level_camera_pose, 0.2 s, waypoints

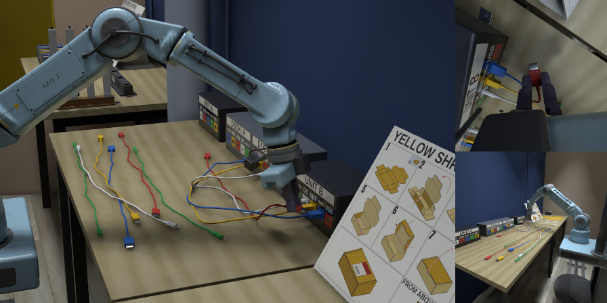R 135 518 1223, 23 96 -13, -49 0 -87, 15. Base. Camera 608, 0 32 95, 100 0 0
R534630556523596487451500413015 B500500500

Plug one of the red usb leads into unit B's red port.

R536633558527596496487500401001
